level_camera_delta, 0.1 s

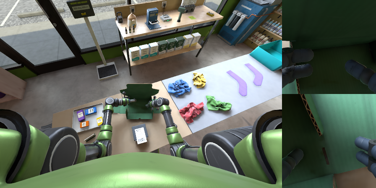R 113 903 360, 6 99 16, 99 -3 -17, 75, tips 0 -47 146, 12 45 146, -12 47 147. L -89 845 428, 45 70 56, 89 -35 -28, 40, tips 0 29 130, 12 -28 130, -12 -28 131. Base. Head 0 60. Camera 1734, 0 87 50, 100 0 0

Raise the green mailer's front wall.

R501461479500500519498t500501499i500500500m500498500 L500507501500500499502t500500500i500499501m500496501 B500500500
